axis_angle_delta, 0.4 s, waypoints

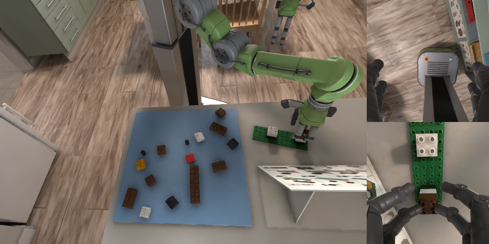R 529 -345 934, 0 -1 -100, -13 99 -1, 39, tips 18 -28 146, 18 28 147, -18 18 144, -18 -18 144. L 368 119 988, 0 0 -100, 0 -100 0, 126, tips 18 74 147, 18 -74 147, -18 -74 147, -18 74 147. Base. Camera 391 -801 1565, -33 45 -83, 90 42 -13

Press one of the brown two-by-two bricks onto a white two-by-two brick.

right position: -0.1 0.1 -0.3; rotation: 0.15 0.99 0.07 0.9; gripper: 3.9; thumb: 0.0 0.0 0.0; index: 0.0 0.1 0.0; middle: 0.0 -1.6 -0.6; ring: 0.0 1.6 -0.6
left position: 0.1 -0.1 0.0; rotation: 0.55 0.83 0.09 0.1
base: 0.0 0.0 0.0
